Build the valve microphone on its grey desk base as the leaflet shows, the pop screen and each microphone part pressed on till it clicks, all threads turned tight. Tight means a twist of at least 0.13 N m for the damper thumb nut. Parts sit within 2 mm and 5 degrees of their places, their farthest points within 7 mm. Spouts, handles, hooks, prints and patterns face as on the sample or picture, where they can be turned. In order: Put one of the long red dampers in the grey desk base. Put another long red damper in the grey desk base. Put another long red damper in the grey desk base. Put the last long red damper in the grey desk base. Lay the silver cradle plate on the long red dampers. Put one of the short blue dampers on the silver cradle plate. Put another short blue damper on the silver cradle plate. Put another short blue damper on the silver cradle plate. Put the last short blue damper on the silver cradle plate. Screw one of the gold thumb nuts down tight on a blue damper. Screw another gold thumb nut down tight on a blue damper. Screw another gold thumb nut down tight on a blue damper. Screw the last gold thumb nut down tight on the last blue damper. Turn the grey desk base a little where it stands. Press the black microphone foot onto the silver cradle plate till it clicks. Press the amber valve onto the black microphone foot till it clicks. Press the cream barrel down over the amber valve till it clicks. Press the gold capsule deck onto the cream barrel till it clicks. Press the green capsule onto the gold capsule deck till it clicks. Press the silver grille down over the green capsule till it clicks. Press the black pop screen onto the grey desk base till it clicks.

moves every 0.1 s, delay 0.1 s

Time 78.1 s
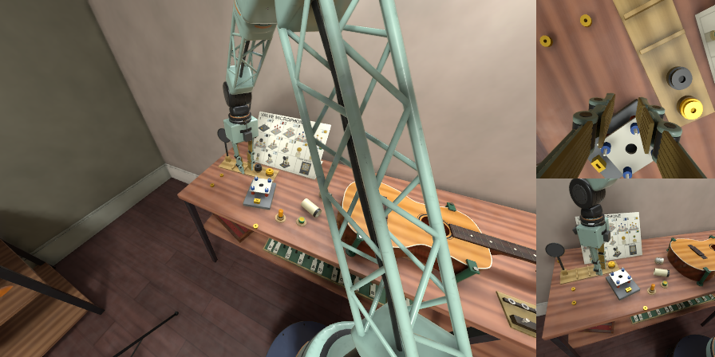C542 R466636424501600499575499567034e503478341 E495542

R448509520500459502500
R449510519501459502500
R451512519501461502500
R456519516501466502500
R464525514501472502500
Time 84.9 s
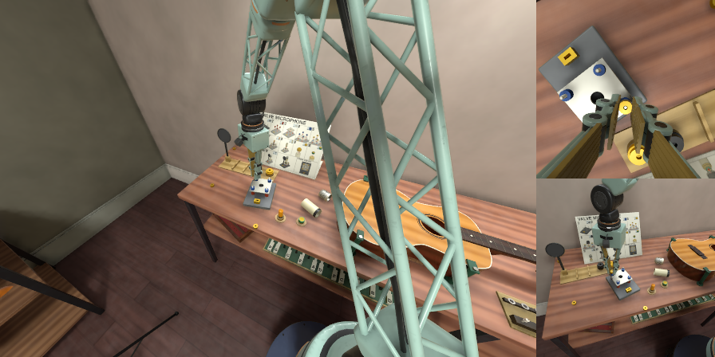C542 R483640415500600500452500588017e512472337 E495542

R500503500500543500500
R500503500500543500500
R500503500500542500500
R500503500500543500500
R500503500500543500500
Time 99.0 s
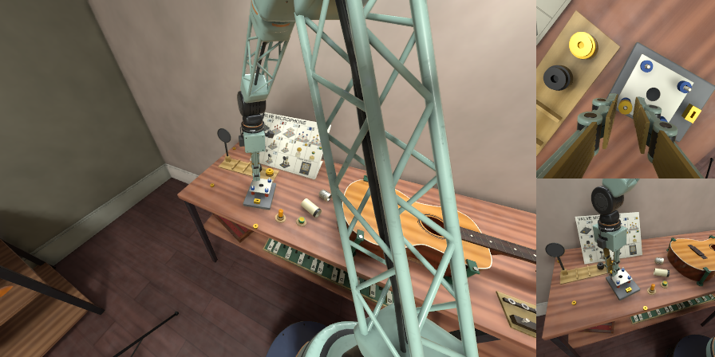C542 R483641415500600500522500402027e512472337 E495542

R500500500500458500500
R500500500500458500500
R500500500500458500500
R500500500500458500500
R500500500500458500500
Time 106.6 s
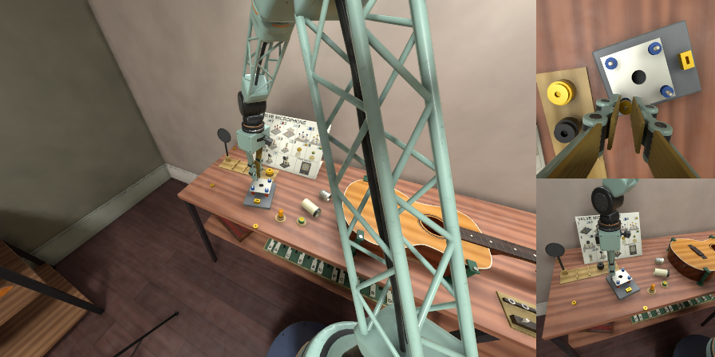C542 R483641415500600500432500427017e512473337 E495542

R500500500500515500500
hold
hold
R500500500500500500510
hold
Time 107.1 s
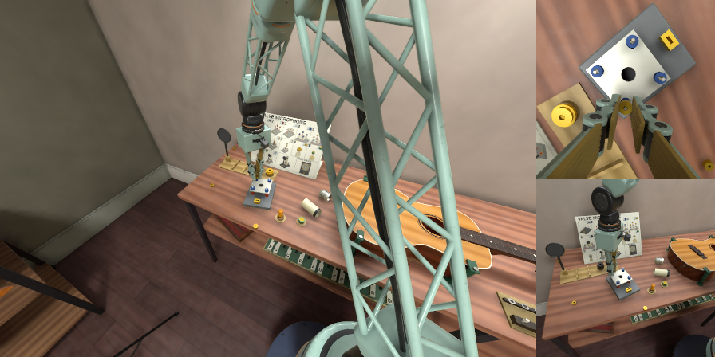C542 R483641415500600500414500449017e512473337 E495542

R500500500500499500500
R500499500500496500500
R500500500500482500500
R500500500500467500500
R500500500500458500500
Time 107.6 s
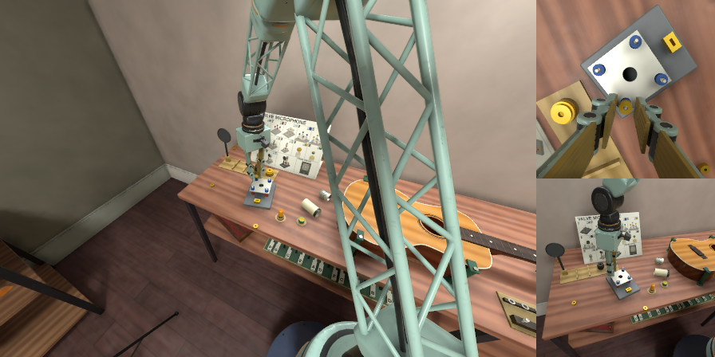C542 R483641415500600500420500440028e512473337 E495542

R500500500500457500500
R500500500500457500500
R500500500500457500500
R500500500500457500500
R500500501500457500500
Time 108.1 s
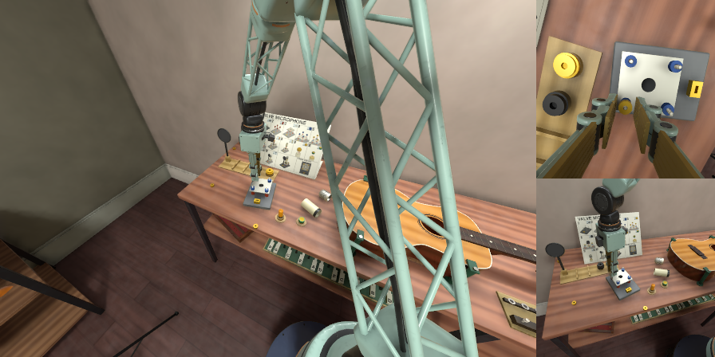C542 R483641415500600500484500401027e512473337 E495542

R500500501500458500500
R500500500500458500500
R500500500500457500500
R500500500500457500500
R500500500500457500500
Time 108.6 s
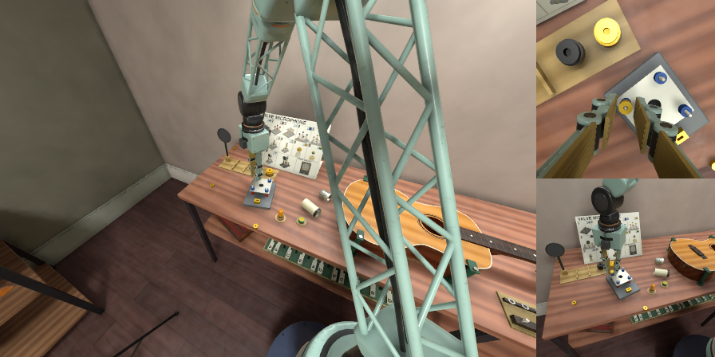C542 R483641415500600500558500419027e512473337 E495542

R500500500500457500500
R500500500500457500500
R500500500500457500500
R500500500500458500500
R500500500500458500500
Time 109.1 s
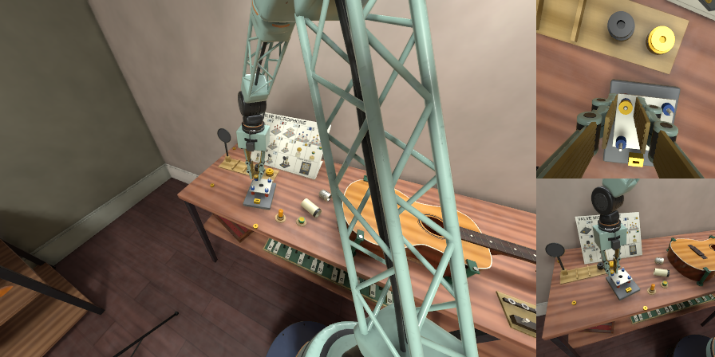C542 R483641415500600500599500484028e512473337 E495542

R499500500500457500500
R499500500500457500500
R500500500500457500500
R500500500500457500500
R500500500500457500500
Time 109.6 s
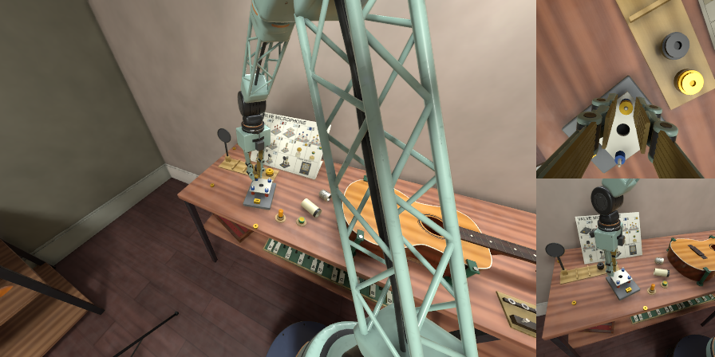C542 R483641415500600500576500564028e512473337 E495542

R500500500500457500500
R500500500500457500500
R500500500501458500500
R500500500501458500500
R500500499500457500500
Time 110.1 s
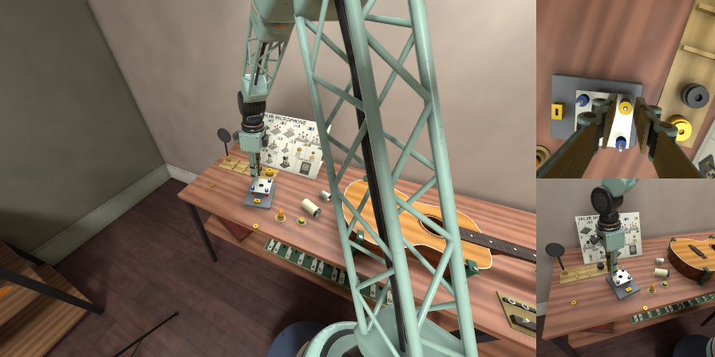C542 R483641415500600500517500599027e512473337 E495542

R500500500500457500500
R500500500500457500500
R500500500500457500500
R500501500500457500500
R500500499500458500500
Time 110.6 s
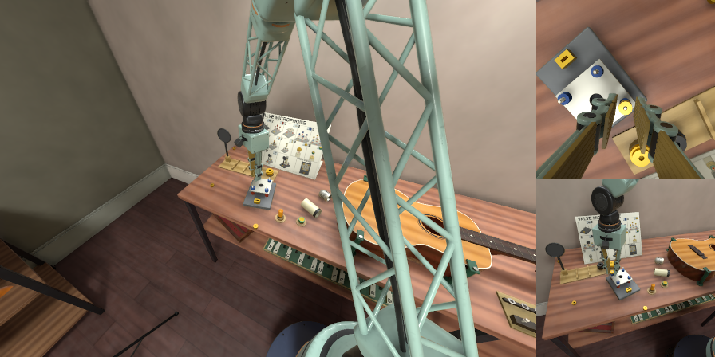C542 R483641415500600500442500581028e512473337 E495542

R501500499500457500500
R500500500500457500500
R500500501500457500500
R500500500500463500500
R501500500500478500500
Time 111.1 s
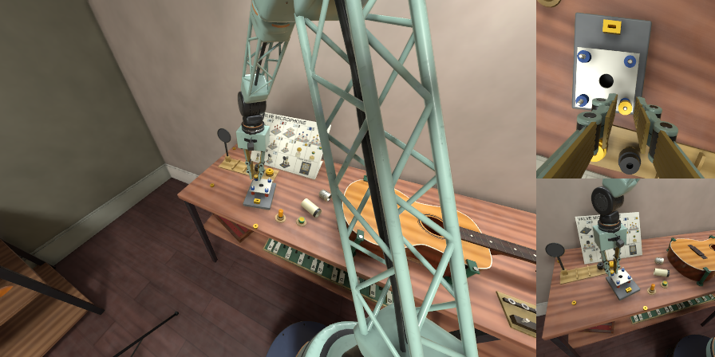C542 R483641415500600500401500517027e512473337 E495542

hold
R500500500
hold
hold
R500501500500500500472
R500502500500501500500
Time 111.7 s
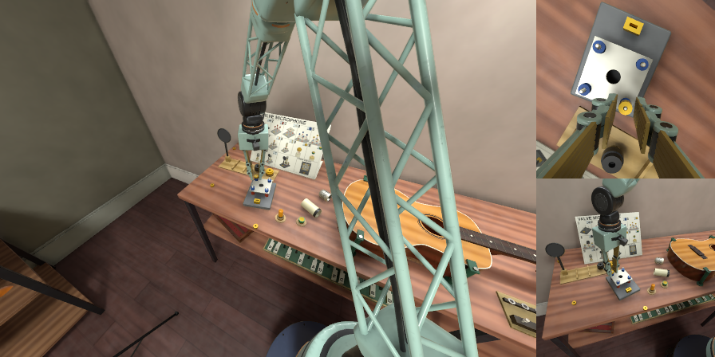C542 R483641415500600500400500497027e512473337 E495542

R500502500
R500502500500503500500
R500502500500517500500
R500502500500533500500
R500501500500541500500
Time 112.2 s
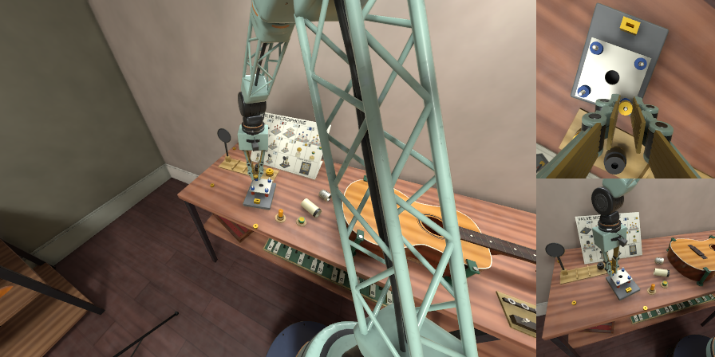C542 R483642415500600500400500507018e512473338 E495542

R500501500500543500500
R500501500500543500500
R500501500500542500500
R500501500500542500500
R500501500500542500500
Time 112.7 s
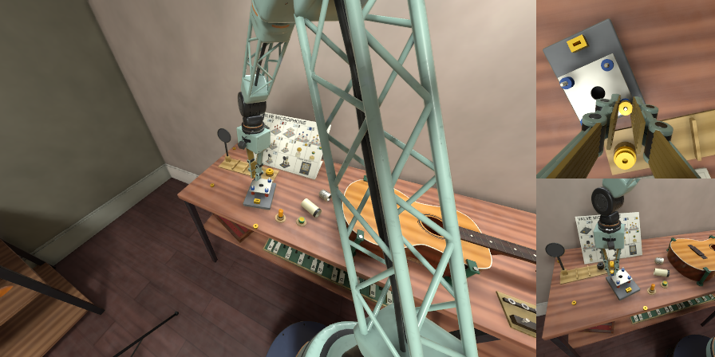C542 R483642415500600500433500574018e512473338 E495542

R500501500500542500500
R500501500500542500500
R500501500500542500500
R500501500500541500500
R500501500500541500500
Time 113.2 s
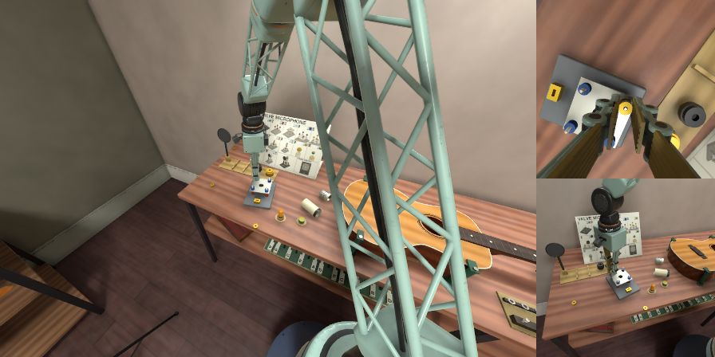C542 R483642415500600500503500600018e512473338 E495542

R500501500500542500500
R500501500500543500500
R500501500500542500500
R500501500500542500500
R500501500500542500500
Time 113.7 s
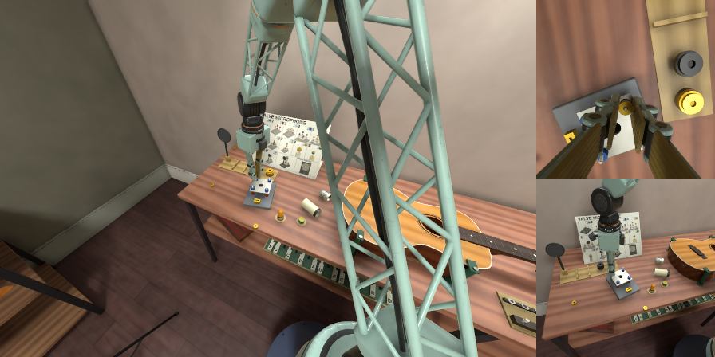C542 R483642415500600500571500570018e512473338 E495542

R500501500500542500500
R500501500500542500500
R500501500500542500500
R500501500500542500500
R500501500500542500500
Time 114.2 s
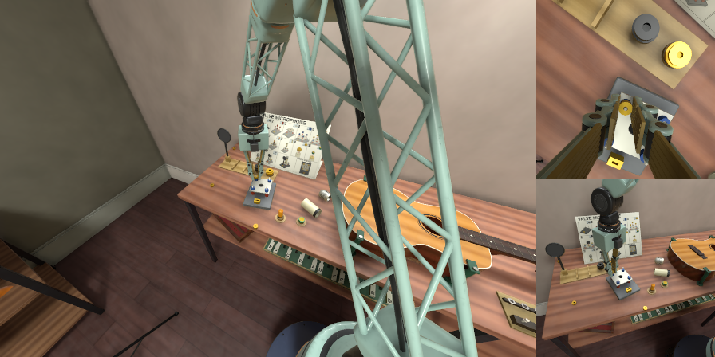C542 R483642415500600500600500501018e512473338 E495542

R500501500500542500500
R500501500500542500500
R500501500500542500500
R500501500500542500500
R500501500500542500500
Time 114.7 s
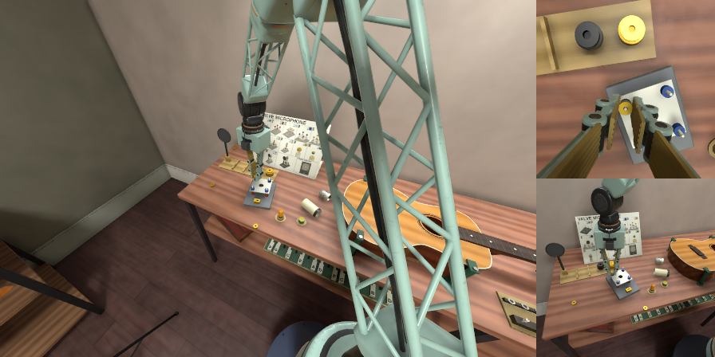C542 R483642415500600500567500426018e512473338 E495542

R500501500500542500500
R500501500500539500500
R500501500500528500500
R500501500500515500500
R500501500500506500500
